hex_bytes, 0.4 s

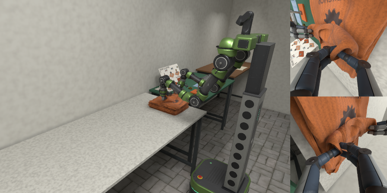R 340 744 2042, -52 71 -48, -44 -70 -57, 0, tips 0 -6 140, 12 8 144, -12 8 144. L 223 735 1883, 29 71 64, -42 70 -58, 0, tips 0 5 142, 12 -9 145, -12 -6 144. Base. Camera 1670, 1 36 93, 100 -3 0

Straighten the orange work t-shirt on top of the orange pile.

77486177F7AB80D7CBFFF8008008008008008008008008007607EC78483180381DFFF800800800800800800800800800800800800
